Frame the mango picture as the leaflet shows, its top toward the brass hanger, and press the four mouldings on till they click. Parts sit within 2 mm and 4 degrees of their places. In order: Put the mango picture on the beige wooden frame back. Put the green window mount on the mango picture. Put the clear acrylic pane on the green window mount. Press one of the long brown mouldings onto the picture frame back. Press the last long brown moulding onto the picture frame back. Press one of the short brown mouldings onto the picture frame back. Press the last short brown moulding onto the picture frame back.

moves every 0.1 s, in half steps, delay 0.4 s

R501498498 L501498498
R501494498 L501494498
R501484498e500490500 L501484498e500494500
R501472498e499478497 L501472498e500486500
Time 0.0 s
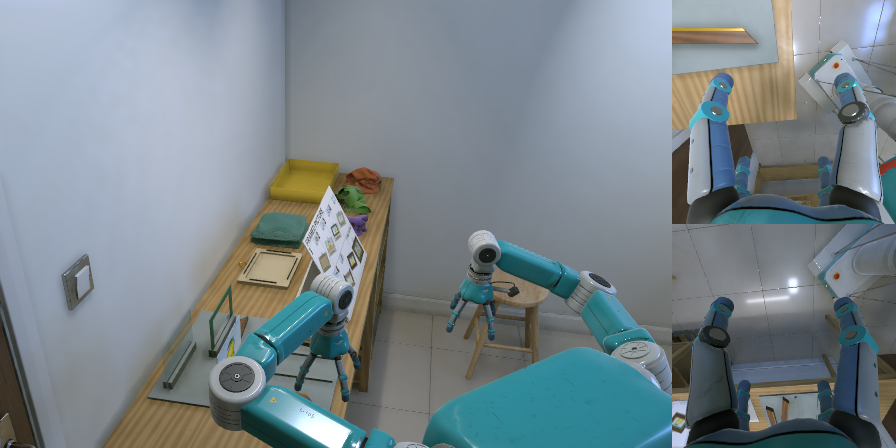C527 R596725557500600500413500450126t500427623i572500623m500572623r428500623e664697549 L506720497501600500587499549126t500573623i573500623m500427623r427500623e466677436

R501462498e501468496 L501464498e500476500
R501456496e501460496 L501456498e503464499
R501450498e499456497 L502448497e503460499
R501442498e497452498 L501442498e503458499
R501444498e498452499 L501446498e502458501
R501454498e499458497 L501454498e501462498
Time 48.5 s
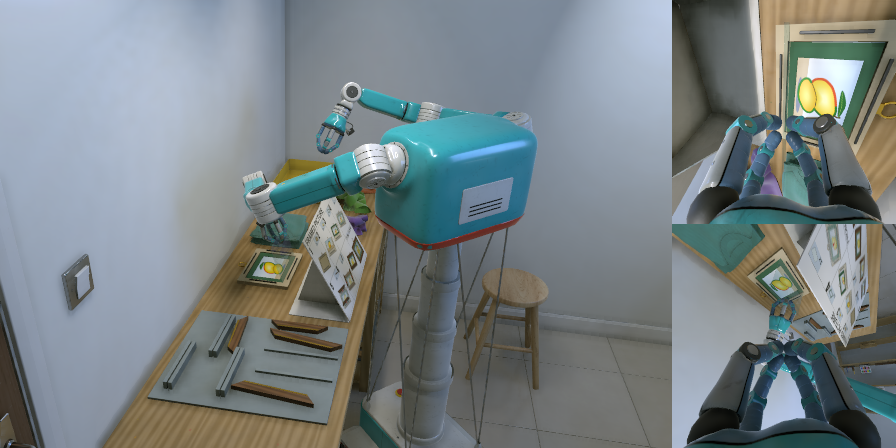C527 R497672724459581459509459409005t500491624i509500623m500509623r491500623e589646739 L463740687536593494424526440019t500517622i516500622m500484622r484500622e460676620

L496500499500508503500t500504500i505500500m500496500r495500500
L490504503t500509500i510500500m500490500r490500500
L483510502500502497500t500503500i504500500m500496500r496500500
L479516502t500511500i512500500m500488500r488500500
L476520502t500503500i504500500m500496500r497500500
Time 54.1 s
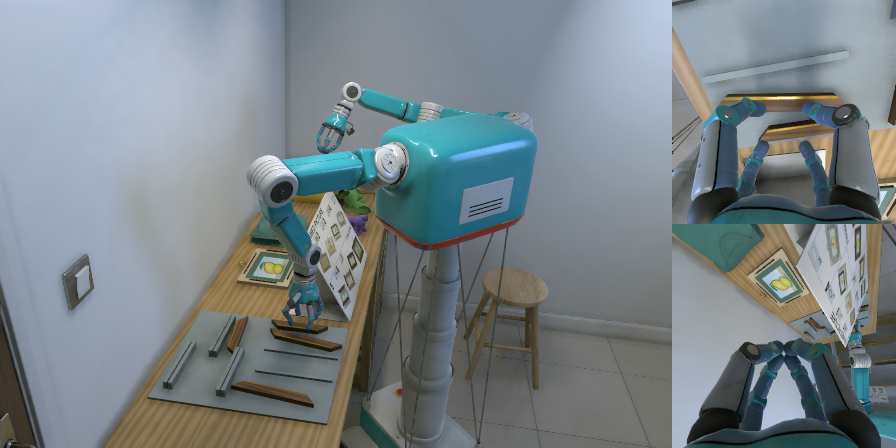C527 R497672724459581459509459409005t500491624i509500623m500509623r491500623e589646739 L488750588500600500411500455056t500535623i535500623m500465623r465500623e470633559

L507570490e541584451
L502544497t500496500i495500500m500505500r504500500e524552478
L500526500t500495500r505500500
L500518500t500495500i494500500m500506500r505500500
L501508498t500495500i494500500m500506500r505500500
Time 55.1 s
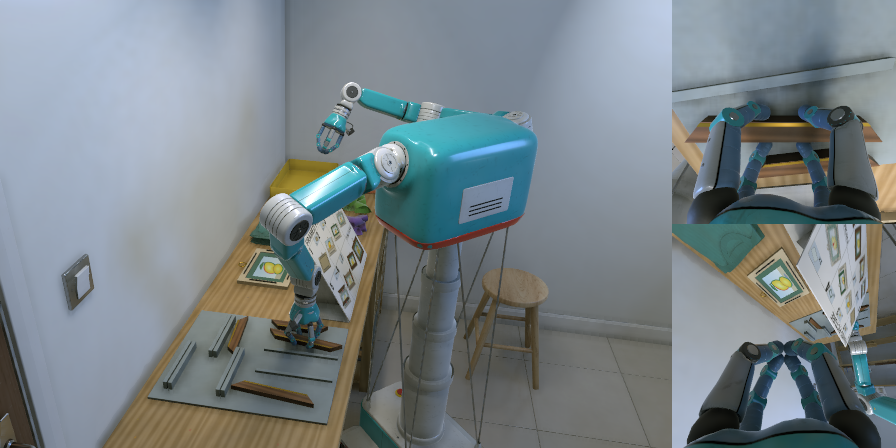C527 R497672724459581459509459409005t500491624i509500623m500509623r491500623e589646739 L489767587500600500412499453042t500528623i527500624m500472624r471500623e478652549

L500494500t500475486i462500476m500538476r536500478
L500480500t500467478i455500464m500545464r543500466
L495464504500502500500i457500465m500543465
L475456521500510500500t500470480
L447460541501520498500t500471481
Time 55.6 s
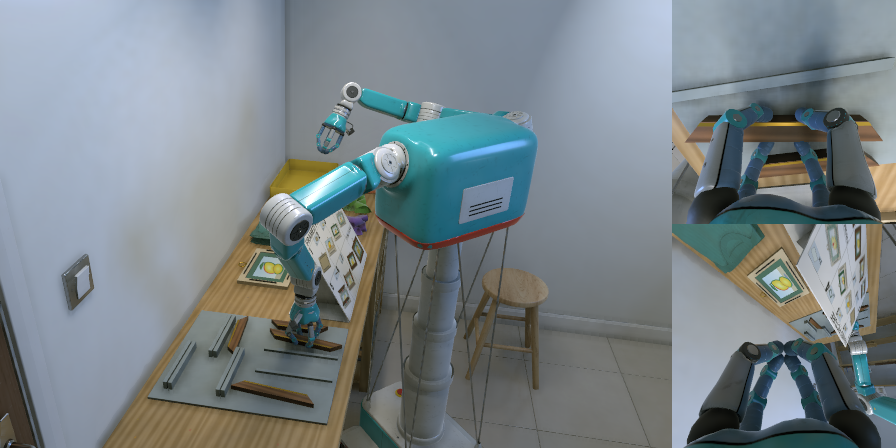C527 R497672724459581459509459409005t500491624i509500623m500509623r491500623e589646739 L489766587499600500412499453035t500524622i524500623m500476623r475500622e478652549

L424474558501530498500
L409488569498536499500
L404494573498536499500
L404494576500538500500
L409494579500540500500
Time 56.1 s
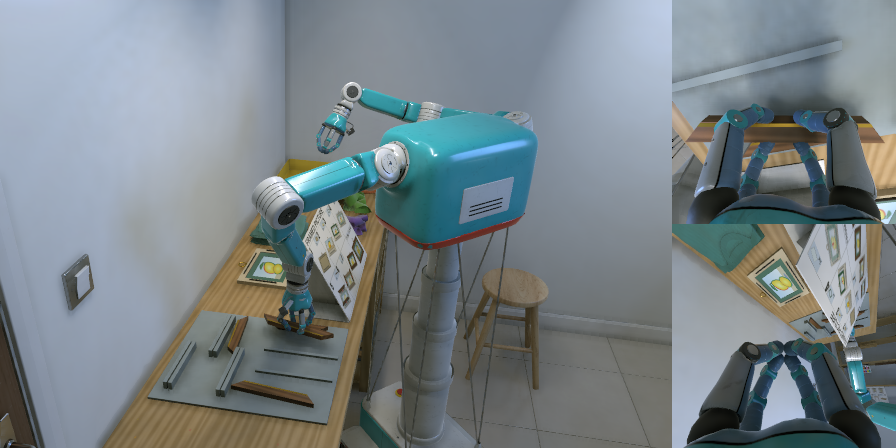C527 R497672724459581459509459409005t500491624i509500623m500509623r491500623e589646739 L478758595500600500406500466034t500523621i524500623m500476623r475500622e471643556

L417494585500542500500
L431494596500546500500
L450494605500548500500
L478494613500550500500
L505494618500550500500
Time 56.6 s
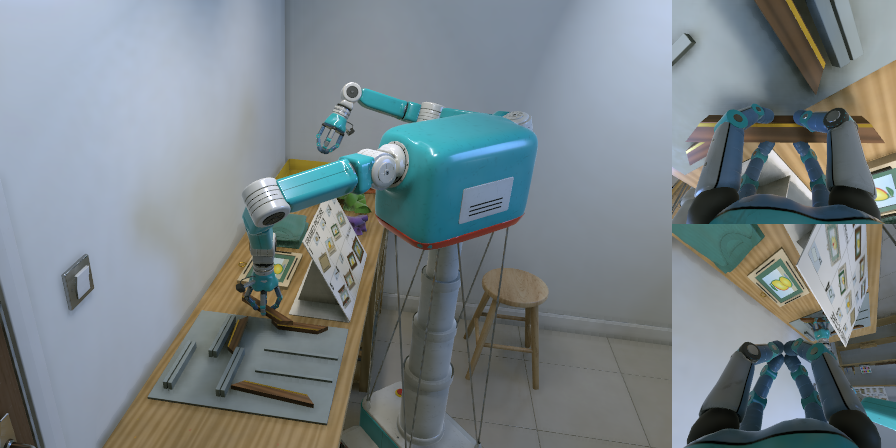C527 R497672724459581459509459409005t500491624i509500623m500509623r491500623e589646739 L451757619500600500400500506034t500523621i524500623m500476623r476500622e464652567

L530494614502546501500e485546574
L549494609502544501500
R501496498 L563494604500540500500
L569494601500538500500
L570496597502536501500
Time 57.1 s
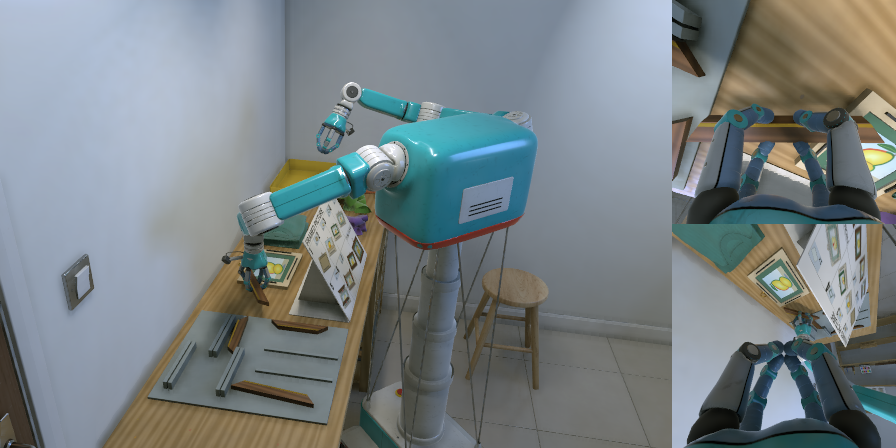C527 R497672724459581459509459409005t500491624i509500623m500509623r491500623e589646739 L451756650500600500413500550034t500523621i524500623m500476623r476500622e460667585

L566496592502534501500
L556498576500528500500
L545504561501522498500
L530510537501516498500
L516512519500508500500t500472482i457499466r542499467
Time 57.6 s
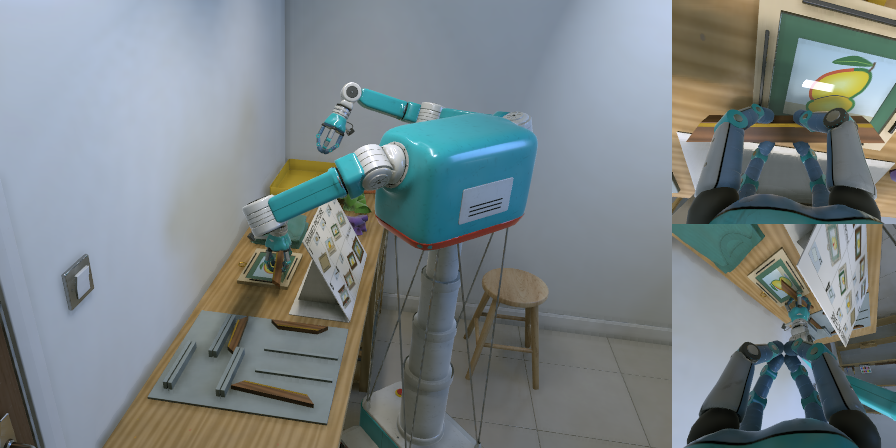C527 R497672724459581459509459409005t500491624i509500623m500509623r491500623e589646739 L467756675500600501433499574034t500523621i524500623m500476623r476500622e460678606

L507508508i457499466r542499467
L503502502i457499466r542499467
Li457499466r542499467
Li457499466r542499467
Li457498465r542498467
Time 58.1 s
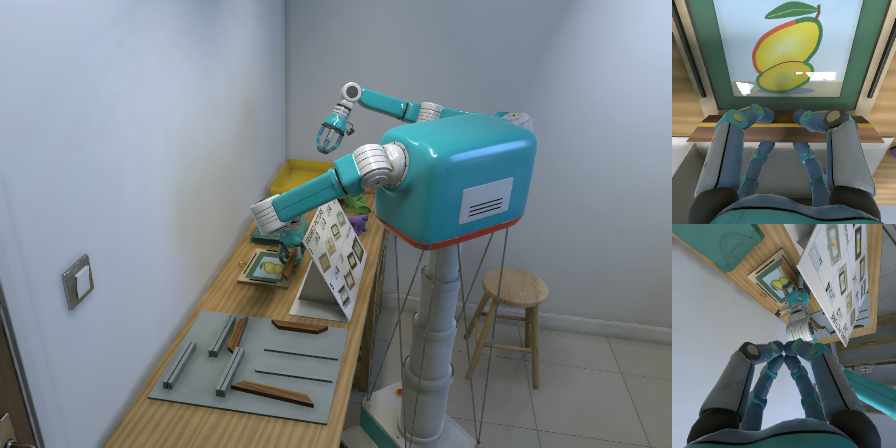C527 R497672724459581459509459409005t500491624i509500623m500509623r491500623e589646739 L474759684500600500443500582034t500523621i524500623m500476623r476500622e463682616

Li457498466r542498467
L501496498500502500500i457498466r542498467
Li457498466r542498467
Li457498466r542498467
Li457498466r542498467
L498502499501500496500i457498466r542498467
L497508498500500493500i457498466r542498467
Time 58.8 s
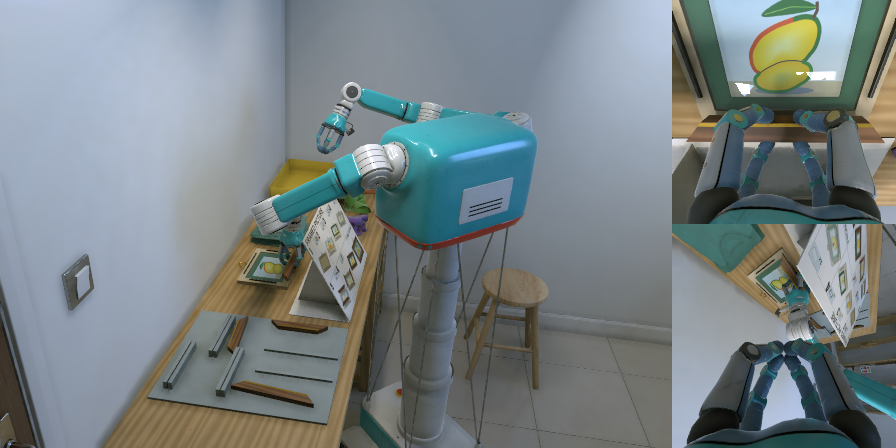C527 R497672724459581459509459409005t500491624i509500623m500509623r491500623e589646739 L474759684500600500444500583034t500523621i524500623m500476623r476500622e463683616

L500512497499500494500t500472483i457498466r542498467
L501512498i457498466m501543465r542498467
L503510500i457498466m501543465r542498467
L501506498i457498466m501543465r542498467
L501506498i457498466m501543465r542498467
L501508498i457498466m501543465r542498467
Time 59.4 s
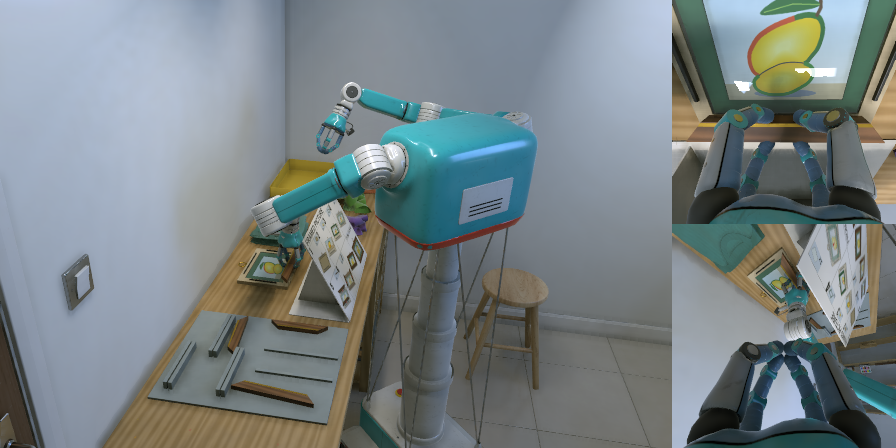C527 R497672724459581459509459409005t500491624i509500623m500509623r491500623e589646739 L474762684504600500444502583034t500523621i524500623m500476623r476500622e464684616

L501508498i457498466m501543465r542498467
L501508498i457498466m501543465r542498467
Li457498466m501543465r542498467
Li457498466m501543465r542498467
L501500498i457498466m501543465r542498467
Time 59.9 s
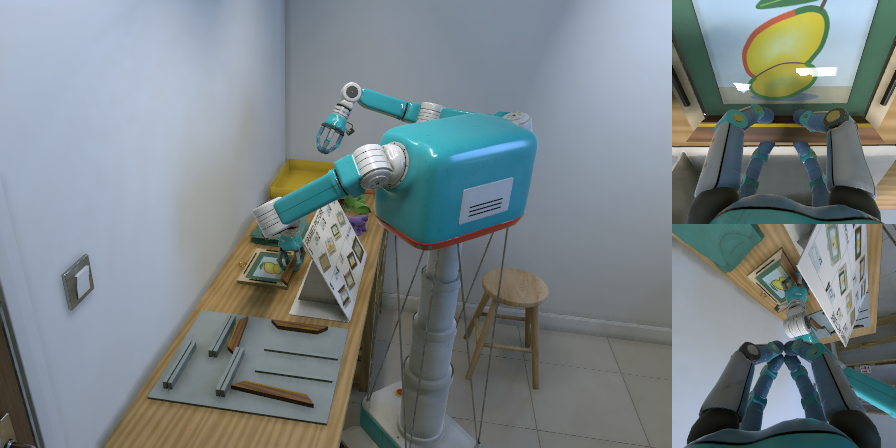C527 R497672724459581459509459409005t500491624i509500623m500509623r491500623e589646739 L474764684504600500444502583034t500523621i524500622m500476623r476500622e465685617

L500494497i457498466m501543465r542497467
Li457497465r542497466
Li457497465m501543464r542497466
L501494498i457497465m501543464r542497466
Li457497465m501543464r542497466
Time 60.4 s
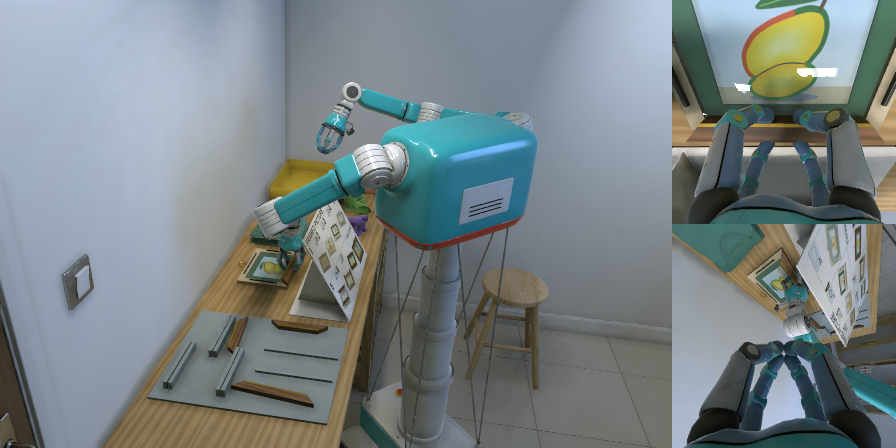C527 R497673724459581459509459409005t500491624i509500623m500509623r491500623e589646739 L474764684504600500444502583034t500523621i524500622m500476623r476500622e465685617

Lt500478489i465498477m501536476r535498477
Lt500492497i486499495m500514495r514499495
L501496498t500501500i501500500m500499500r499500500
Lt500502500i502500500m500498500r498500500
L501494498t500503500i503500500m500497500r497500500
L501478498t500503500i504500500m500497500r497500500
L498460493500498500500t500506501i507500500m500494500r495500500
L486454465500480500500t500507501i507500500r495500500
